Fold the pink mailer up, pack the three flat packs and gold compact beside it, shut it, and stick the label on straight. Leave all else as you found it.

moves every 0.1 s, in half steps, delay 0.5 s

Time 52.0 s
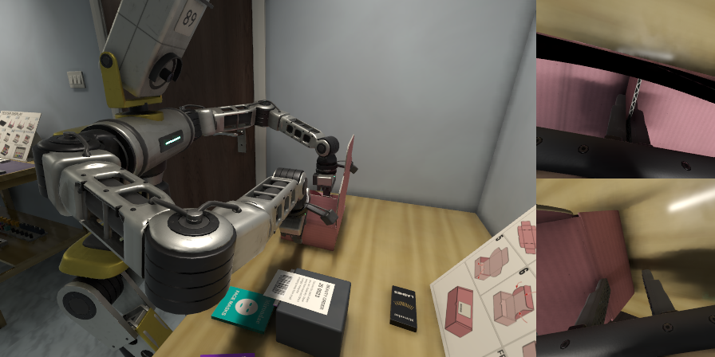C520 R519591401519582555473558423044e481541305 L547603459506600497467499406002e491527504

hold
hold
hold
hold
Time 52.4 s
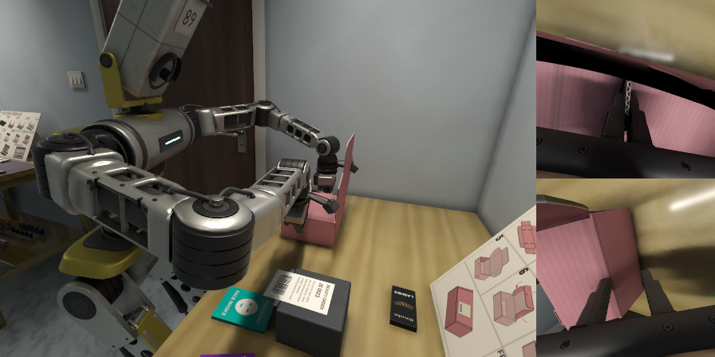C520 R521589408517583553473556421042e485540312 L548603460506600497469499405006e491527504

R506494513502504498500
R513488522502506498500
R516496531496504501500
R514512528485502506500
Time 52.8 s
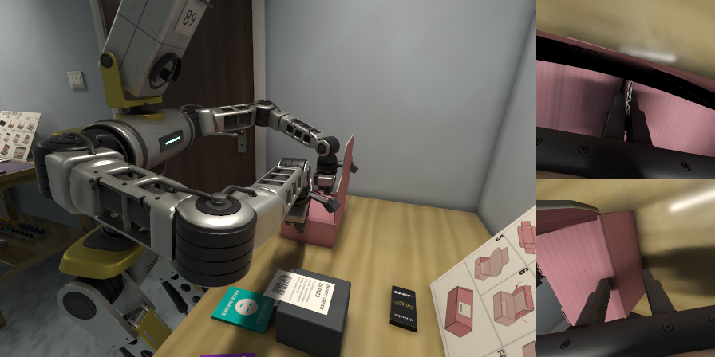C520 R522589408518583553473556422043e485540312 L548603460506600499468501405005e491527504

R509524522468500513500
R505528509457500518500
R503522505470500512500 L492514497
hold
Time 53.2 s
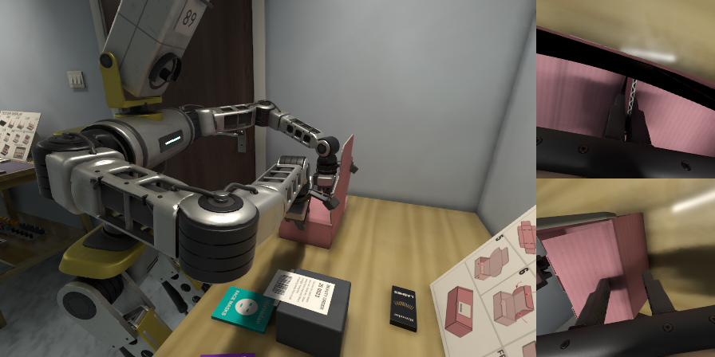C520 R522587411520582553472557423043e486539314 L548603460506600499468501405003e491527504

hold
R502508502
hold
R502508502498500502500
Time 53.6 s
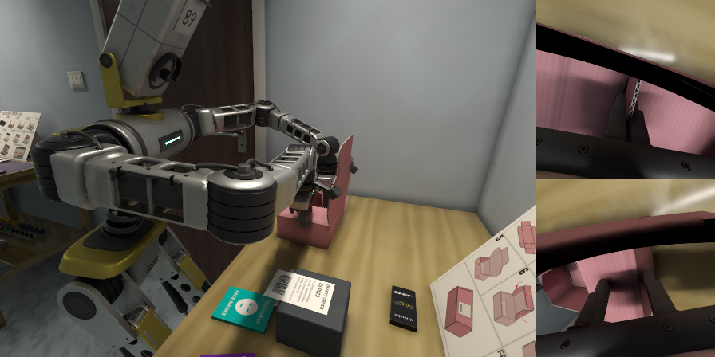C520 R524590415513593535467538413045e492535328 L548603459506600498468500405003e491527504

R502514502486504502500
R500520502472508500500e512476552
R499522504466508499500
R499522504466508499497
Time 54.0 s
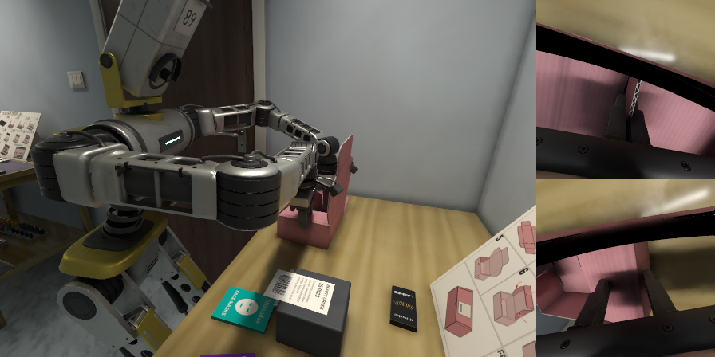C520 R524591415512595530466533412045e493534331 L548603459506600498468500405003e491527504

R500526502466508495500
R500530500469506489491
R500532498478502483500
R505532497487500478490
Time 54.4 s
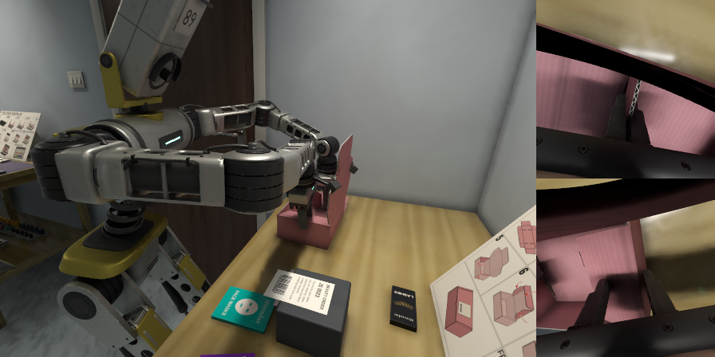C520 R524592415513598516463520409045e494531336 L548603459506600498468500405003e491527504

R505536491490500474490
R508538487490498474490
R508528485491498476490
R507518483491500480490
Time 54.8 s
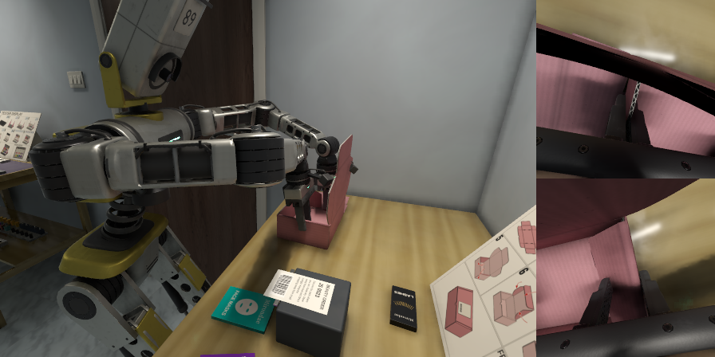C520 R524596414518598491458500409037e495528350 L548603460505600498468500405003e491527504

R507516483492500489490
R506516487495500495490
R504516488496500499490
hold
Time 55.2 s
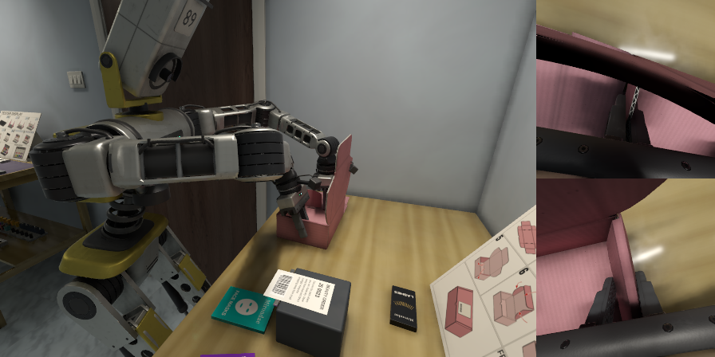C520 R524601413536592484459500409027e495527354 L547604460505600498468500405003e491527504

hold
hold
R503506490496500501490
R501498492
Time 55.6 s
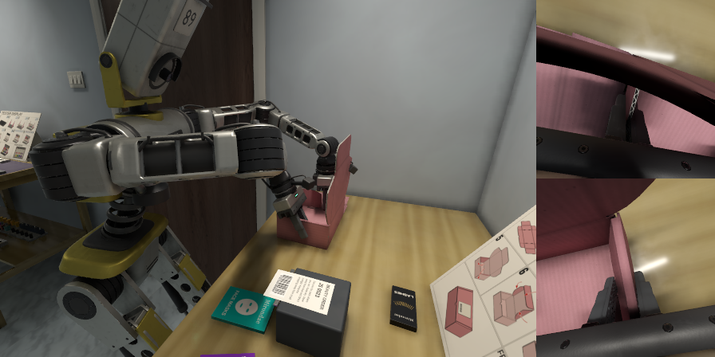C520 R525601412544588483459502409024e495526355 L547604460505600498468500405002e491527504

R501496494493500503490
R500496498493500503490
R502500500496500501490
R502500500498500500491
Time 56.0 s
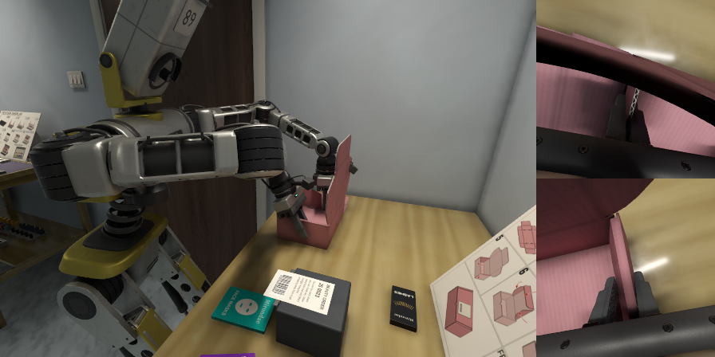C520 R525601412544588483459503409023e495526354 L547604460505600498468500405002e491527504

R502502500498500500492
R502500500498500500492
R502500500498500500493
R504500503498500500494
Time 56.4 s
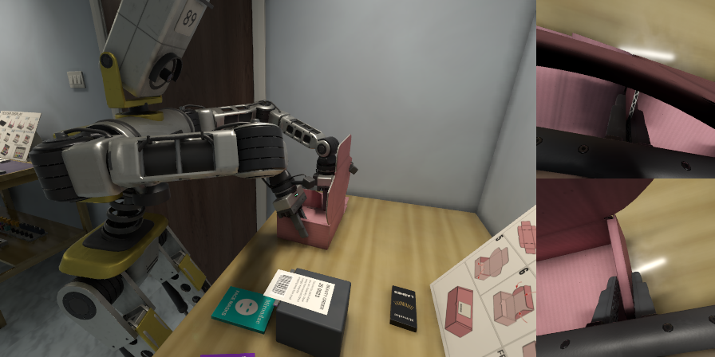C520 R525600411543588481459501409017e495526354 L547604459505600498467500405002e491527504

R504500503498500500494
R503500505500500500495
R505500505500498500495
hold
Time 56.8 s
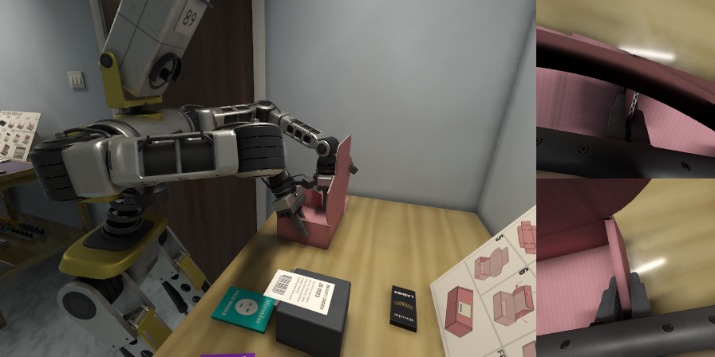C520 R524600411543588481459501409012e495525354 L547604459505600498468500405003e491527504

hold
hold
R504502503502500500514
R504506503502500500504
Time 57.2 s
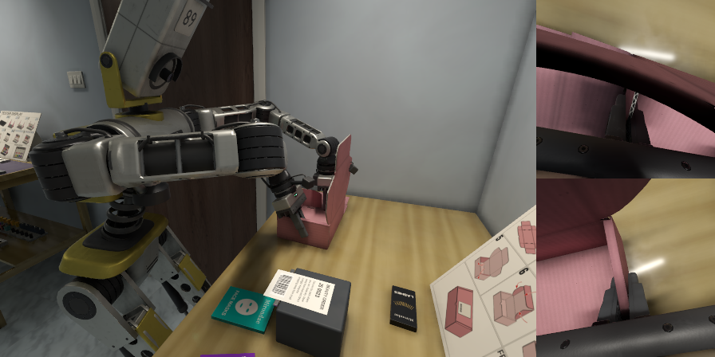C520 R524600410543588480458500409009e495525354 L548604460505600498468500405003e491527504

R502514500500500500500
R502520500500500500492
hold
R501512504
hold
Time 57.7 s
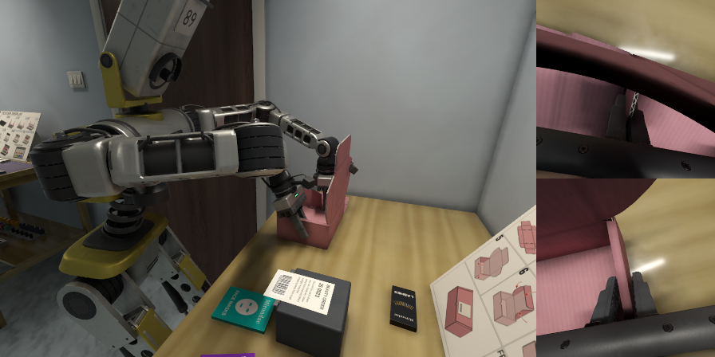C520 R525600411543588481459500409023e495525354 L547604459505600498467500406003e491527504

R501510504502498500497
R501510504502498500497
hold
hold
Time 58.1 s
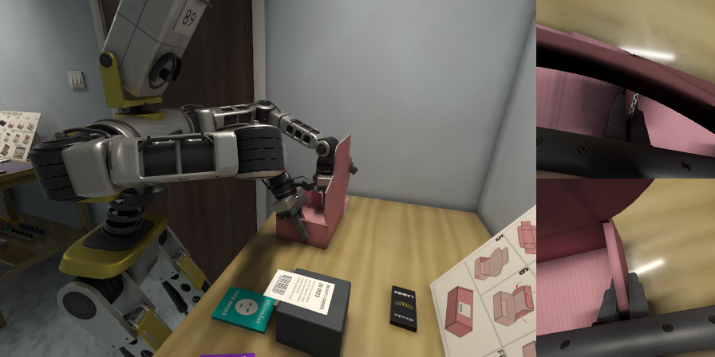C520 R525601410543588479458499409009e495526355 L547604459505600498468500405002e491527504

R501524504
R501536504
R501544504
R502538502
R502534502
hold
R504524503
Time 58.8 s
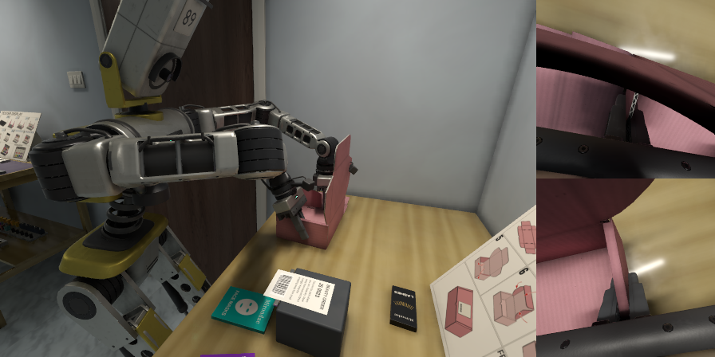C520 R525602410543588480458500409009e495527355 L547604459505600498468500405002e491527504

R504516501
hold
R504514503
hold
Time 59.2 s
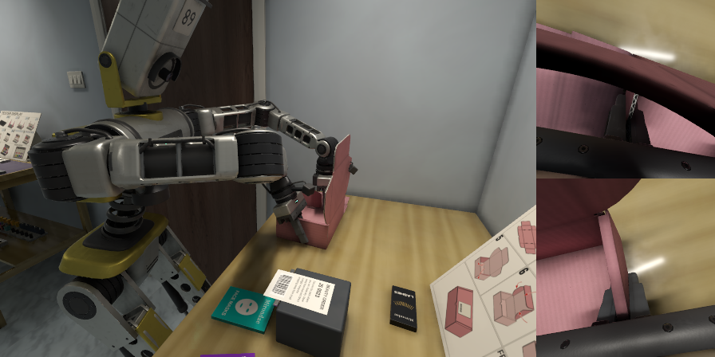C520 R524605410542589480457500410010e495529355 L547604460505600498468500405003e491527504

hold
R504512501500498498495 L498506498501504504519
R504508501 L502504500
R502504500500500500500
R502502500 L502494502
L493464505
L486430512
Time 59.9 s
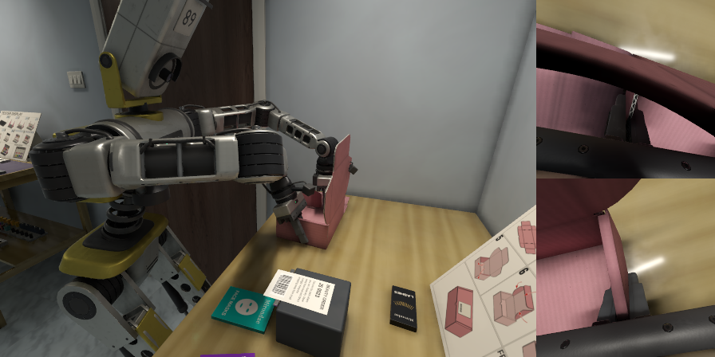C520 R524605410542589480457500410009e495528355 L547604460505600498468500405003e491527504

L484418524491504495500
R497502493 L484426536481510491500
R485502467 L486440551470516485500
R472502441 L492452553464518484495
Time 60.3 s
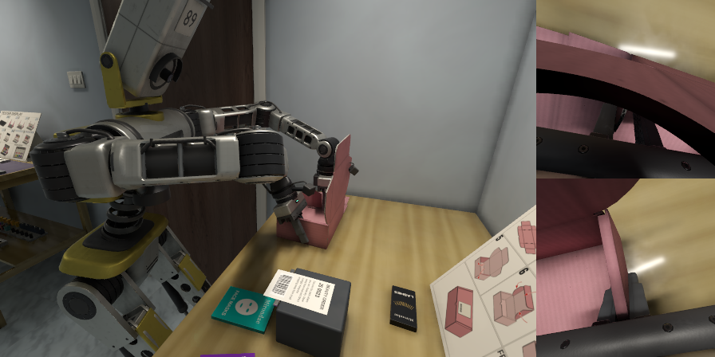C520 R525605411542589480458500409009e495528355 L547604460503600499466500406022e492527503

R467502426 L498472538475512494500e459502532
R465502424 L505490519490504511491
R465502424 L511496508497502518500
R465502426 L511498508499502520497
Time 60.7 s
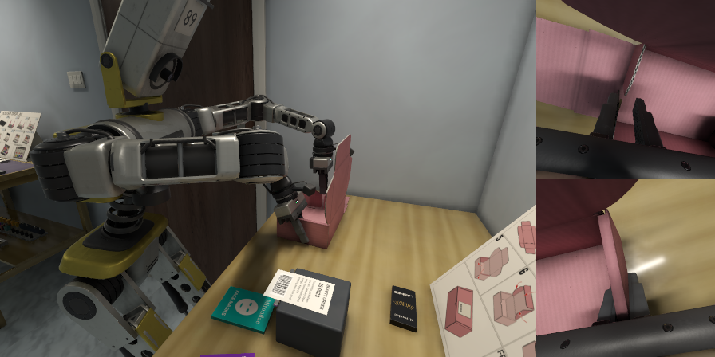C520 R525605410542589480458500409009e495528355 L544588465507599492463495407022e484523512

R465502426 L509498509499500518500
R468500430 L509498509499500518494
R479494454507500495500 L509498509499502518500
R493486483515500492500 L507500507499502518500
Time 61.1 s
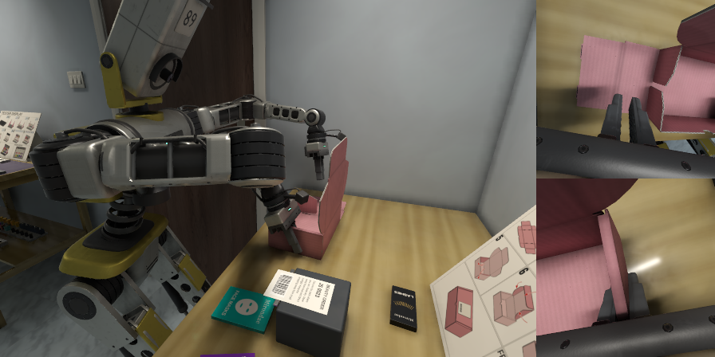C520 R518605396542589481458500409009e495525342 L544581473509596473455480413011e474523520

R501482496522502491500 L503510492496500514500
R500482500522502489500 L497520477493500509500
R498482498522500489500 L494524471491500505500
R498484498520498491500 L494524473491500505500
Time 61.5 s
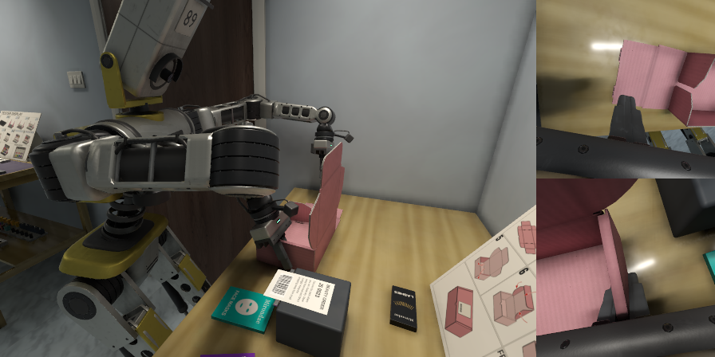C520 R511605381542589481458500409009e492523328 L546581475495596472458473414000e481523515

R500490500513500494500 L497514481493500503500
hold
hold
R500500500
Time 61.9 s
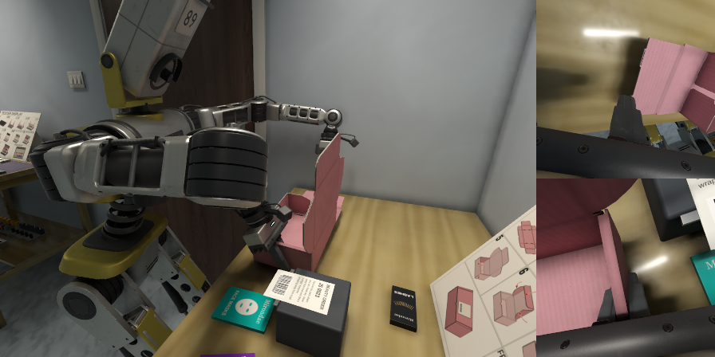C520 R510601379548588492457515411009e488522318 L546583473485594469460466415000e486525510

hold
hold
L498500500
R498498498 L496498499
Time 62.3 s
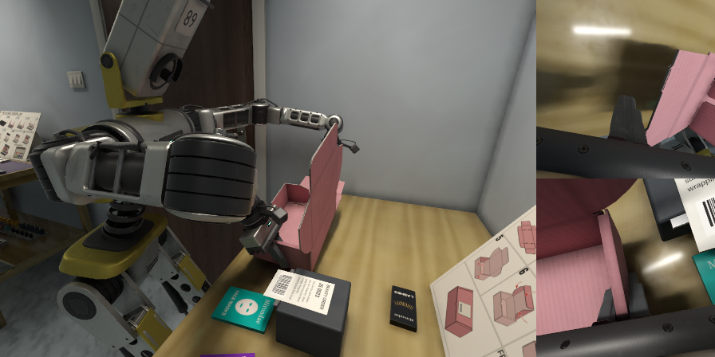C520 R510599378551586501459526413009e485522312 L546586469483592465461461417000e486527510

hold
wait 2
L489514476491500505500
L477524450483500507500
L469516435483500507500
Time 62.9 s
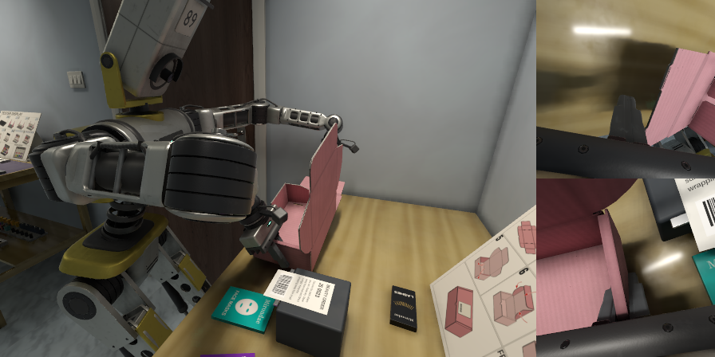C520 R510599378551586501459525413009e485522312 L545586469483592465461461417000e486527510

L466498432485500506500e497504504
L467490434487500506500e500496500
R500502500498500500500 L472492443489500506500
R502510502489500504500 L483512465489500506500
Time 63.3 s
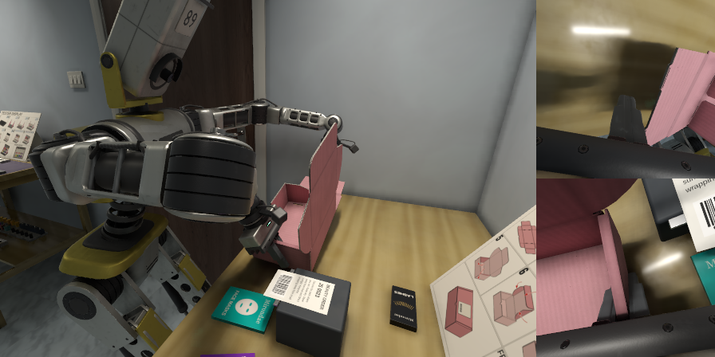C520 R509599378551586501459525413009e485522312 L544586467482591463461459418000e486527510

R503516509480500509500 L492534485487500506516
R503522509476498511500 L497548493
R503526509478498511500 L497546491498500502527
R501524504483498507500 L494530487502500498500
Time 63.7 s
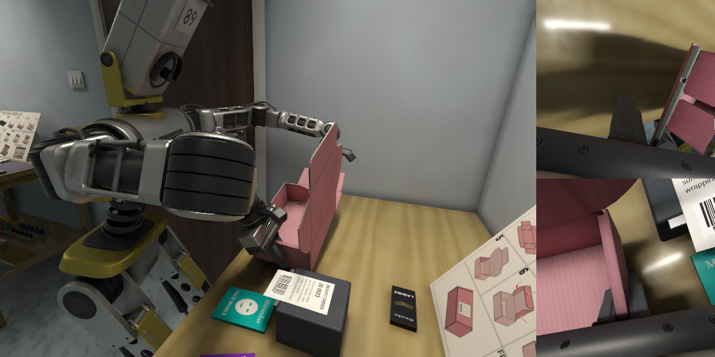C520 R509599378551586501459526413009e485522312 L538587453478585453464448423000e486529510

R500518502489500506500 L492512485507500497511
R500516502494500501500 L489498478509500495500
L486490470507500497500
L486478470e502482500
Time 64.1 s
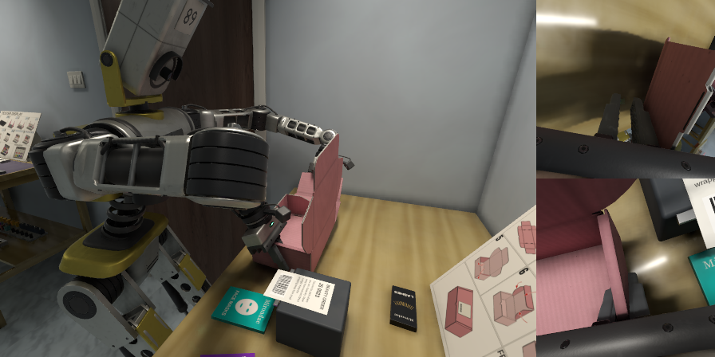C520 R509603378546588488457510410009e489522320 L536592449474580446466440427015e486533510

L488468472496500501500
L487464468491500505500
L483468463491500505500
L482484459500502500500
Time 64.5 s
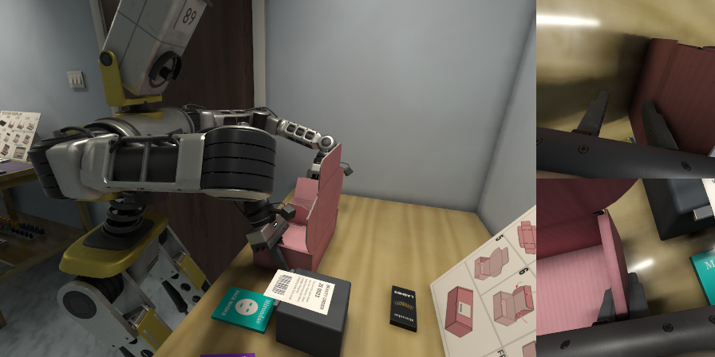C520 R510605379542589481457500409009e491523326 L534596446476582448465443426044e487533509

L480494457509502495500
R500516502 L483502463
hold
hold
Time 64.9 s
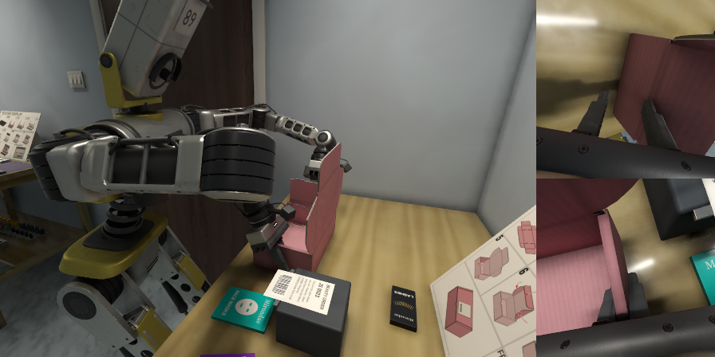C520 R510605379542589481458501409009e491523325 L531590439476582448466442426044e487531509

hold
L496516489526500488500
L493530483550498475500e526454461
L494534483558498466500e532444446
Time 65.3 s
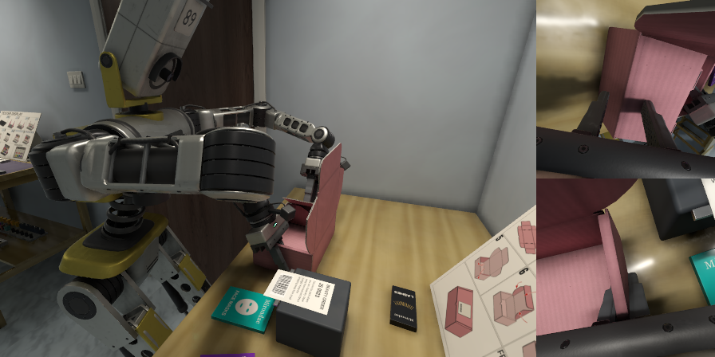C520 R510605379542589481457500410009e491523325 L528588432477584451464446424044e488529508

L501532492552496463497e528450446
L509528497536496463500
L512528500518496464493
L516530502501498466500
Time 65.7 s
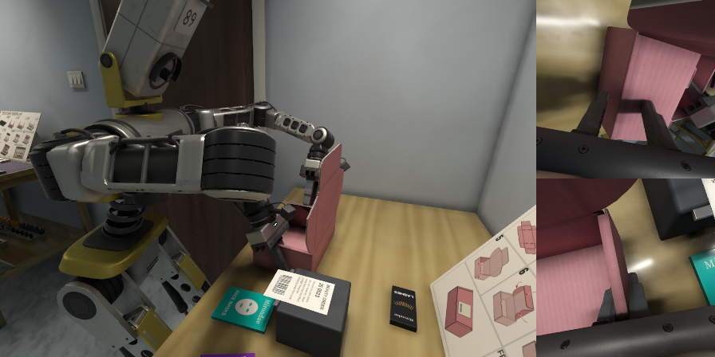C520 R510605379541589480457500410009e491523325 L527588432478585452464447423045e489527506

L516532498491500468490
L520536501486500472492
L516540498486500472495
L518530503488500474500
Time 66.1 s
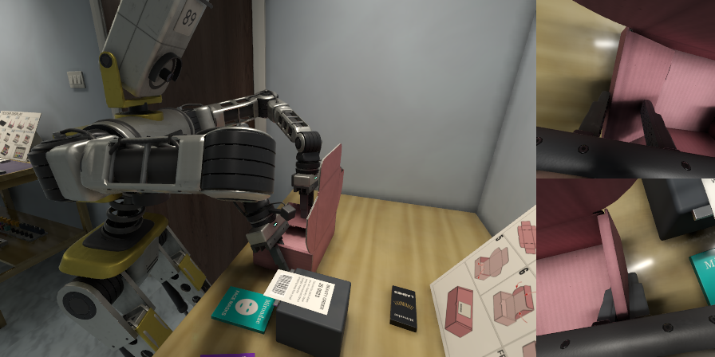C520 R510605379542589481457500410009e491523326 L527594428505599490458493409042e495517496

L514518504491500478490
L515510508496498487490e495508509
L514504512499498496490
L514502512502498498490
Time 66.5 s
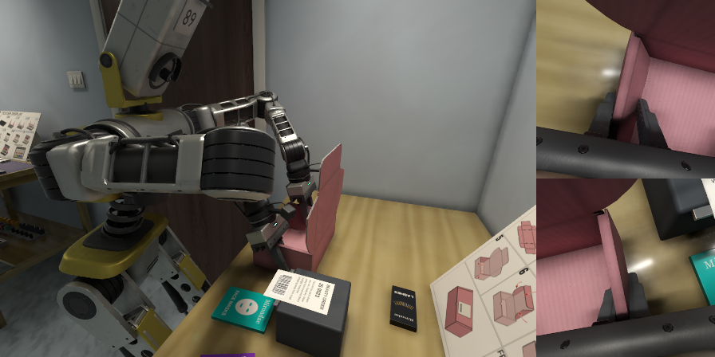C520 R510605379541589480457500410009e491523326 L530599429526596488458500409029e494519499

L513502510504498499490
L511504508505498497490
L509504507505498497491
L507504505504498499492
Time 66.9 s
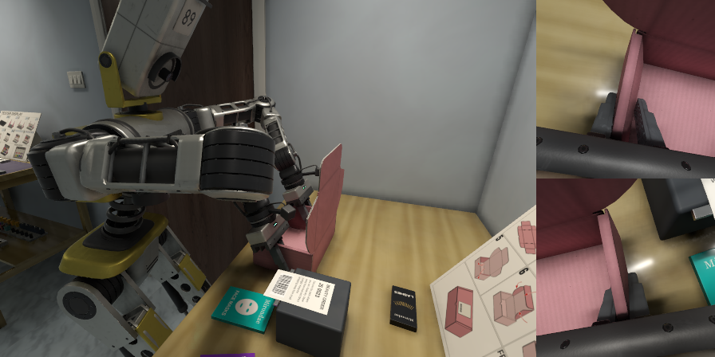C520 R510605379542589481457500410009e491523326 L531602429542588479458499409025e491523503

L507504505504498499493
L506504503
L504504501502498500496
hold
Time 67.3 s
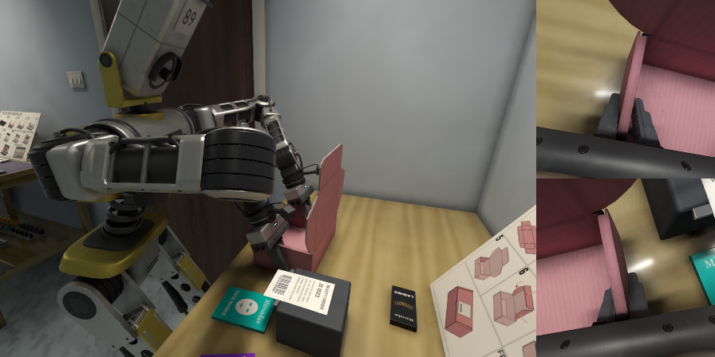C520 R510605379541589480457500410009e491523326 L532602429542588478457498410016e491522504

L504500501
L502496500
L502494500
hold
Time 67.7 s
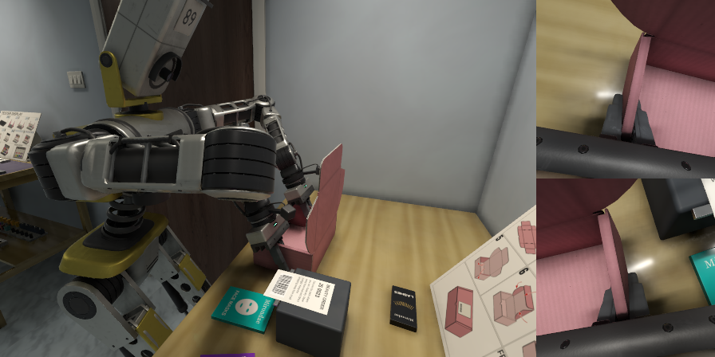C520 R510605379541589480457500410009e491523326 L533602430543588480458499409010e491522504

hold
L504502501
L504518501
L504534499
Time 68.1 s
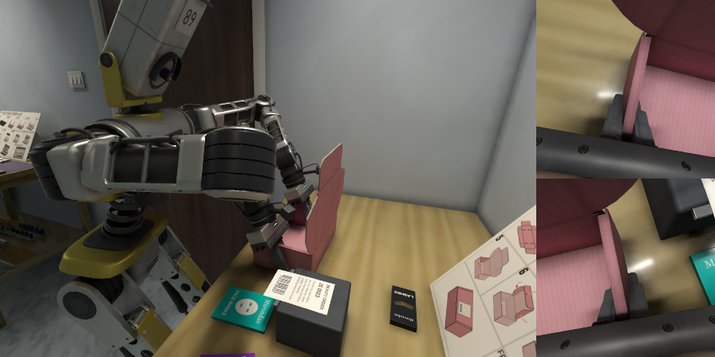C520 R510605379541589480457500410009e491523326 L533601430543588480458500409009e491522504

L504542501
L502548500
L500538502
hold
L500524502500498502500
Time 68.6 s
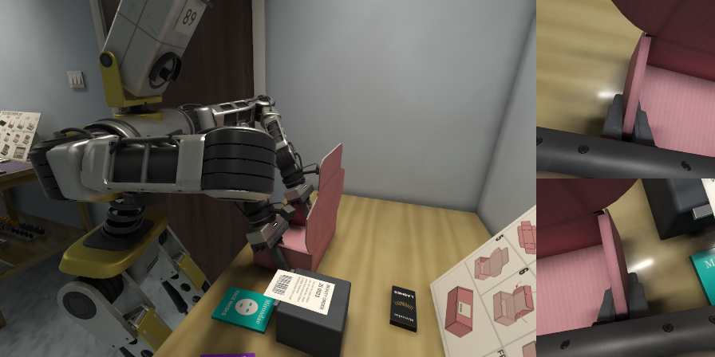C520 R510605379541589480457500410009e491523326 L533602430543588480458500409010e491523504

L500516502500498502504
hold
hold
hold
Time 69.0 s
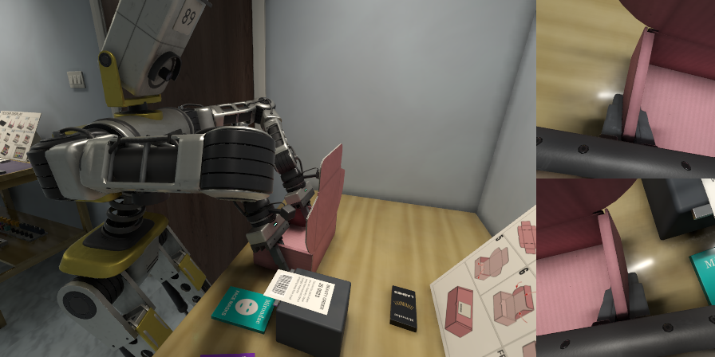C520 R510605379541589480457500410009e491523326 L533604430543588480457500409010e492525503

hold
R500506500498500500515 L500506500500500500515
R498492502502500502500 L498494502502500502500e501488496
R485454508508500513500 L487458508506500513500
R470414512512500526524 L476422515513500524500
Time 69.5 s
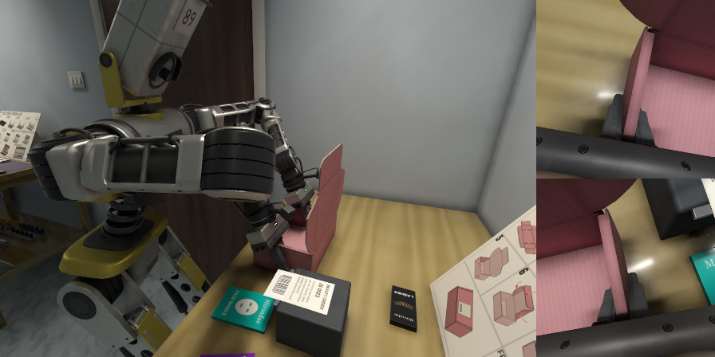C520 R510605379541589480457500410009e491523326 L533604430543588480458500409009e491525503

R459398506517498533500 L468406522516500531500
R451410487517496533540 L471412528513502532500
R446446441514492530534e440478404 L485432548506502527500
R442482402510486526540 L501456571499502520500
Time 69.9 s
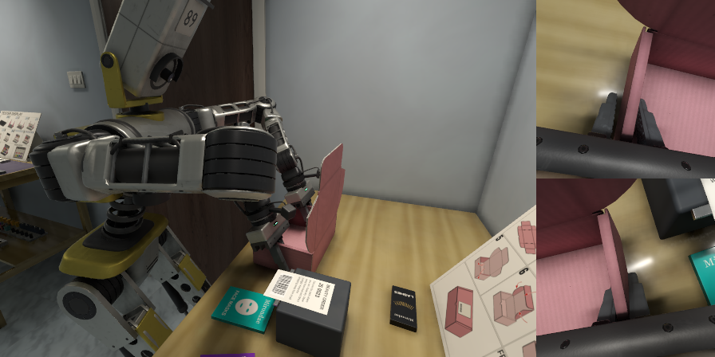C520 R509604379540589480457500410009e491523325 L533604430542589480457500410024e491524503

R441506384511484524533 L511472585494502515500e449508555
R442524388509486522512 L517478588492502511500
R457556421506490515500 L517480588492502511500
R478578460501494508500 L516484581492502511500
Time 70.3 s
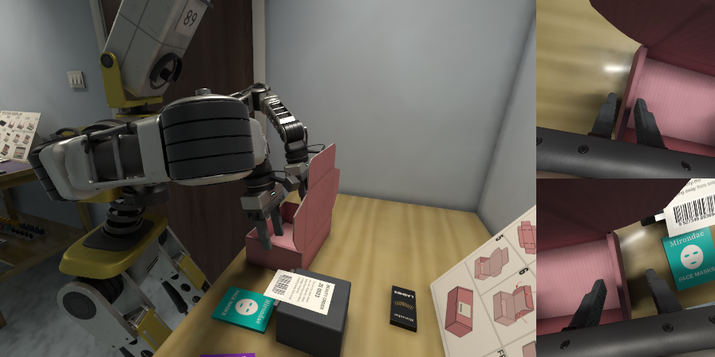C520 R500584378518598492458500409066e485513315 L527584435521597489456499410024e488512504

R492560485 L511492550
L504498517
R498504498
hold
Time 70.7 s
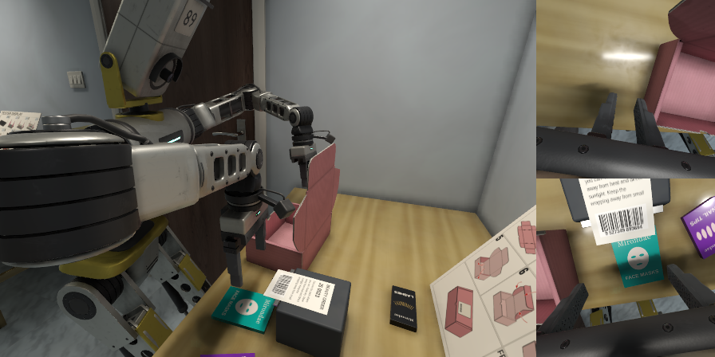C520 R488586355503600500468501405106e465517290 L529578453511598484456490411024e478513515

hold
hold
R502532498500502500500
R504560499e513520506
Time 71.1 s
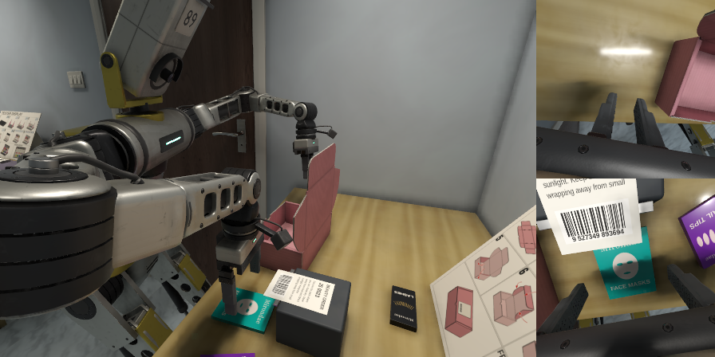C520 R487595352501600500470500405106e462523287 L531576462507598481455486412024e473516520

R502560500
R500540500
R500520500
hold
hold
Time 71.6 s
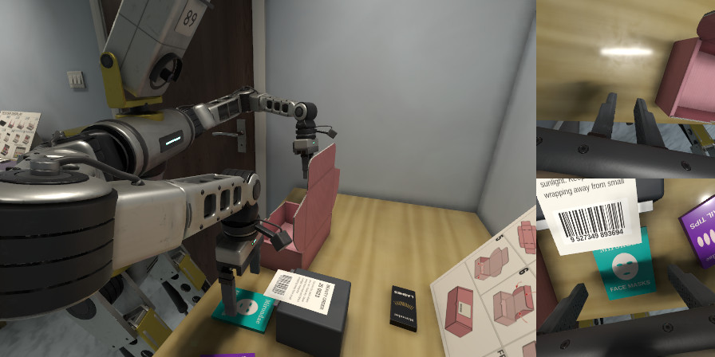C520 R487598352501600500469500405106e462524287 L531576462507598481456486411024e473516519

R500500500500500500471
hold
hold
hold
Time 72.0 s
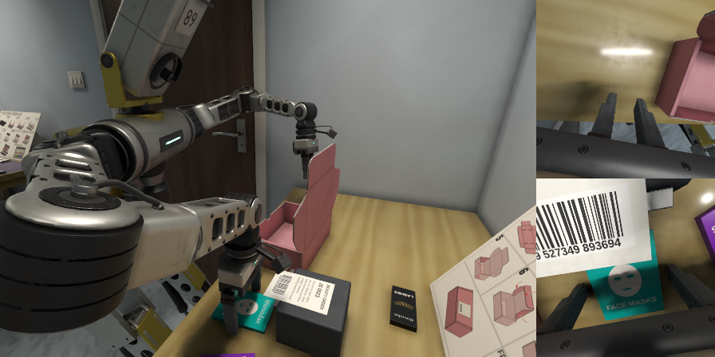C520 R487607352500600500469500405106e464528288 L531576462507598482456486411024e473516519

hold
R500500500500500500492
hold
hold
